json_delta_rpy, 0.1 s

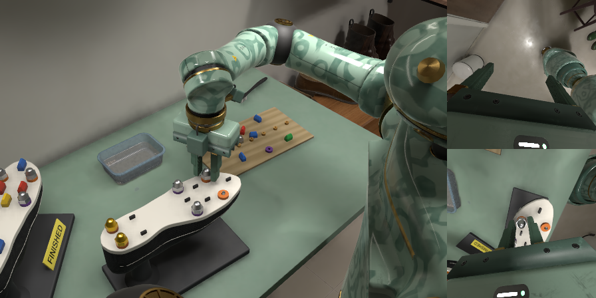R 439 -139 186, 0 1 -100, -98 19 0, 25. L 202 580 300, 0 0 -100, 0 -100 0, 110. Base. Camera 273 466 787, 16 -74 -66, -97 -23 2

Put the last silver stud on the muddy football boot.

{"right": {"position": {"x": 0.1, "y": -1.8, "z": 7.0}}}
